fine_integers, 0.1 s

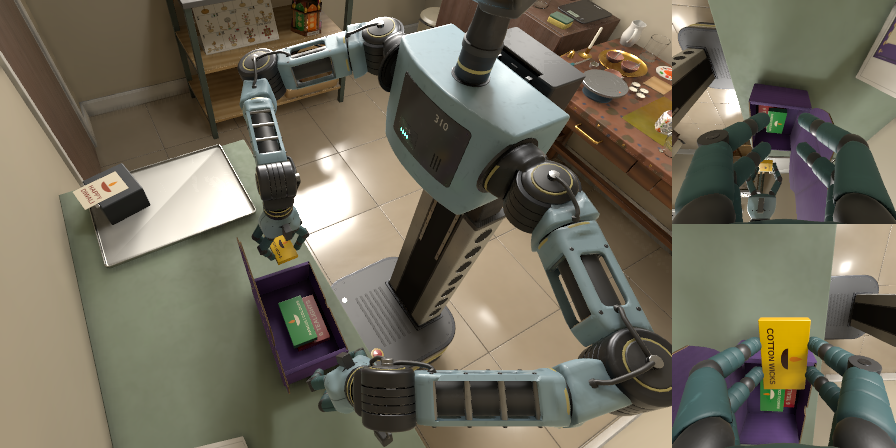R 412 -54 928, -1 -1 -100, -100 2 1, 45, tips 19 -30 131, 19 31 131, -19 31 131, -19 -30 131. L 456 280 1001, 3 -42 -91, 100 6 0, 28, tips 19 22 131, 19 -22 131, -19 -22 131, -19 22 131. Base. Camera 596 433 1723, -33 -49 -81, -87 48 7
41163,-5357,92846,21951,-22331,32,4453,1876,-2978,13064,1857,3095,13076,-1857,3060,13081,-1857,-3012,13069,45567,28017,100101,19170,20303,-4205,2848,1864,2218,13129,1857,-2250,13133,-1857,-2245,13124,-1857,2234,13124,0,0,0

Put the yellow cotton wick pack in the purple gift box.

42552,2599,92586,21104,-23227,21,2994,1877,-2216,12899,1857,1843,12836,-1857,1907,12831,-1857,-1851,12810,45551,28046,100098,19171,20304,-4200,2854,1864,2238,13134,1857,-2260,13140,-1857,-2282,13132,-1857,2271,13133,-1,-6,-2
